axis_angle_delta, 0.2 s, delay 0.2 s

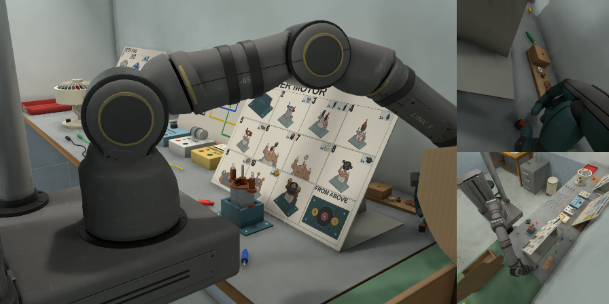R 603 -125 22, 0 0 -100, 64 77 0, 9, tips 14 24 91, 15 55 92, 6 37 62. Base. Camera -152 -526 411, 55 77 -30, 81 -58 -1

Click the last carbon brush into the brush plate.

position: 0.1 0.0 -1.7; rotation: -0.27 -0.36 0.90 1.1; gripper: 0.9; thumb: 0.0 0.0 0.0; index: 0.0 0.0 0.0; middle: 0.0 0.0 0.0
base: 0.0 0.0 0.0
